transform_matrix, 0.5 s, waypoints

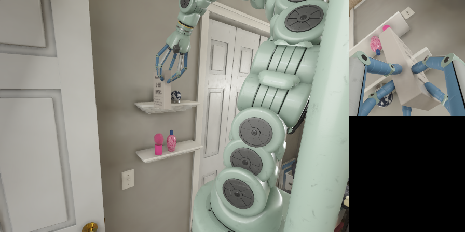R 316 -341 423, 41 -40 -82, 58 -58 58, 49, tips 0 -23 190, 21 -7 190, 21 29 191, -20 28 191, -21 -7 190. Camera 123 352 401, 21 -96 -20, -98 -22 3
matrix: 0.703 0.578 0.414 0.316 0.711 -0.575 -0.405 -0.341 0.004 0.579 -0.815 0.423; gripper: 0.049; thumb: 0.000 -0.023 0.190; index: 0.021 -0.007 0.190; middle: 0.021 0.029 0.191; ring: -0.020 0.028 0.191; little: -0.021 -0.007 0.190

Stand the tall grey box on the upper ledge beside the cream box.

matrix: 0.704 0.579 0.412 0.314 0.711 -0.572 -0.410 -0.345 -0.002 0.581 -0.814 0.449; gripper: 0.035; thumb: 0.000 -0.014 0.187; index: 0.010 0.000 0.186; middle: 0.007 0.012 0.185; ring: -0.005 0.011 0.184; little: -0.012 -0.001 0.186
